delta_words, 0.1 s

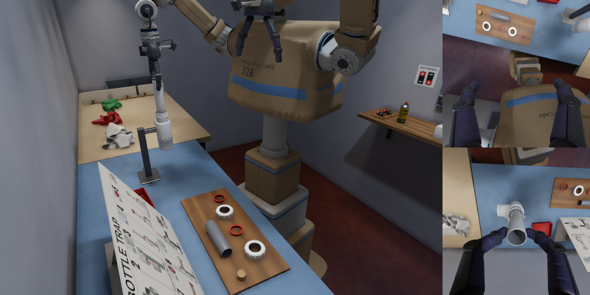R -235 242 962, 1 100 -2, 41 -2 -91, 26, tips 0 -21 146, 0 21 146. L 96 121 787, 0 100 0, -64 0 77, 126, tips 0 75 146, 0 -74 147. Base. Camera 592, -1 46 89, 100 3 0

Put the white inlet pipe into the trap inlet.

R down 2 tipaway 0 close 15t500512496i500482493 L right 0 B500500500
